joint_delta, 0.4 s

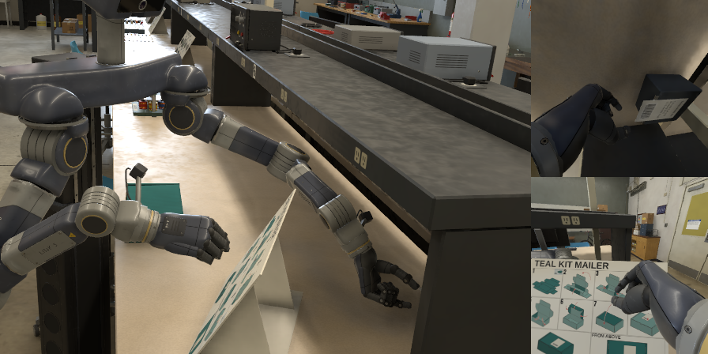R joints 84 41 -73 124 74 -58 21, 445 -144 1113, 20 70 -69, 92 10 37, 0, tips 15 36 125, 16 58 126, 7 44 74, -10 40 66, -22 39 60. L joints 28 67 -84 64 36 -52 -132, 732 182 963, 99 0 -17, 17 0 99, 21, tips 15 -21 124, 15 -72 126, 6 -44 74, -10 -40 66, -21 -39 60. Torso joints 631. Base. Camera 1020 -996 1623, -47 82 -33, 85 51 7

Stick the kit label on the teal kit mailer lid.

R499500500499500500500499t500500500i500500500m500500500r500500500l500500500 L498493497494494508503496t501495500i500505500m500500499r500500500l500499500 B500500500
